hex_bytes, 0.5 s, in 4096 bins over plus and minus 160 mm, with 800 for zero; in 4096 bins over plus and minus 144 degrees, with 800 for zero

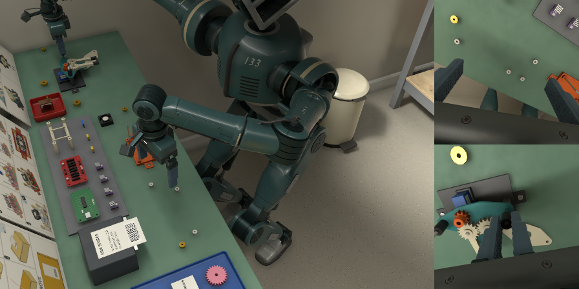R -520 928 1345, 0 100 0, -42 0 91, 14. L -130 848 737, 0 100 0, -66 0 75, 110. Base. Camera 1839, 1 72 69, 100 -2 0

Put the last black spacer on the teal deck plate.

8007FD89D800800800EB1800800800800800800000800800800
